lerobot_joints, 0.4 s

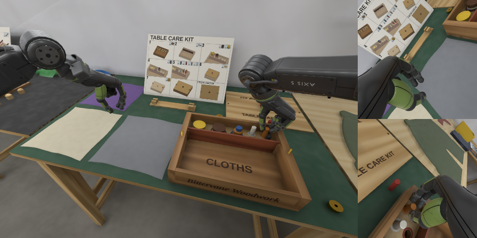R joints 118 17 -122 79 -86 101 -48, 545 -185 71, 0 0 -100, 17 -99 0, 12, tips 15 32 125, 24 61 126, 6 56 125, -10 43 56, -22 42 51. L joints 112 74 -91 108 96 -72 10, 464 318 129, 0 0 -100, -90 43 0, 18, tips 14 -31 124, 24 -64 126, 6 -63 125, -10 -40 66, -21 -40 59. Torso joints 233. Base. Camera 105 21 413, 76 17 -63, 22 -97 0
{"right_j1.pos": 118.5, "right_j2.pos": 16.8, "right_j3.pos": -121.6, "right_j4.pos": 79.1, "right_j5.pos": -85.8, "right_j6.pos": 100.5, "right_j7.pos": -48.2, "right_grip.pos": 12, "right_thumb_x.pos": 14.8, "right_thumb_y.pos": 32.0, "right_thumb_z.pos": 124.7, "right_index_x.pos": 24.1, "right_index_y.pos": 61.2, "right_index_z.pos": 125.9, "right_middle_x.pos": 5.6, "right_middle_y.pos": 56.1, "right_middle_z.pos": 125.1, "right_ring_x.pos": -9.9, "right_ring_y.pos": 42.5, "right_ring_z.pos": 56.0, "right_little_x.pos": -21.9, "right_little_y.pos": 42.1, "right_little_z.pos": 51.0, "left_j1.pos": 112.5, "left_j2.pos": 74.3, "left_j3.pos": -90.6, "left_j4.pos": 107.6, "left_j5.pos": 96.3, "left_j6.pos": -71.6, "left_j7.pos": 9.7, "left_grip.pos": 18, "left_thumb_x.pos": 14.5, "left_thumb_y.pos": -30.6, "left_thumb_z.pos": 124.1, "left_index_x.pos": 23.8, "left_index_y.pos": -63.7, "left_index_z.pos": 125.9, "left_middle_x.pos": 6.2, "left_middle_y.pos": -62.8, "left_middle_z.pos": 124.8, "left_ring_x.pos": -9.8, "left_ring_y.pos": -40.1, "left_ring_z.pos": 66.0, "left_little_x.pos": -21.1, "left_little_y.pos": -39.6, "left_little_z.pos": 59.5, "t1.pos": 232.8, "forward.pos": 0.0, "left.pos": 0.0, "turn_left.pos": 0.0}

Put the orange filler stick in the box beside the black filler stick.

{"right_j1.pos": 118.6, "right_j2.pos": 16.8, "right_j3.pos": -121.6, "right_j4.pos": 78.9, "right_j5.pos": -85.7, "right_j6.pos": 100.6, "right_j7.pos": -48.4, "right_grip.pos": 18, "right_thumb_x.pos": 14.9, "right_thumb_y.pos": 30.3, "right_thumb_z.pos": 124.7, "right_index_x.pos": 24.1, "right_index_y.pos": 63.0, "right_index_z.pos": 126.1, "right_middle_x.pos": 5.6, "right_middle_y.pos": 61.1, "right_middle_z.pos": 125.8, "right_ring_x.pos": -10.1, "right_ring_y.pos": 42.8, "right_ring_z.pos": 56.7, "right_little_x.pos": -21.6, "right_little_y.pos": 42.2, "right_little_z.pos": 50.9, "left_j1.pos": 112.5, "left_j2.pos": 74.3, "left_j3.pos": -90.6, "left_j4.pos": 107.6, "left_j5.pos": 96.3, "left_j6.pos": -71.6, "left_j7.pos": 9.8, "left_grip.pos": 18, "left_thumb_x.pos": 14.6, "left_thumb_y.pos": -30.5, "left_thumb_z.pos": 124.1, "left_index_x.pos": 23.6, "left_index_y.pos": -63.8, "left_index_z.pos": 126.0, "left_middle_x.pos": 6.2, "left_middle_y.pos": -62.3, "left_middle_z.pos": 124.8, "left_ring_x.pos": -9.9, "left_ring_y.pos": -39.5, "left_ring_z.pos": 65.5, "left_little_x.pos": -21.3, "left_little_y.pos": -39.6, "left_little_z.pos": 59.1, "t1.pos": 232.7, "forward.pos": -0.2, "left.pos": 0.0, "turn_left.pos": 0.0}
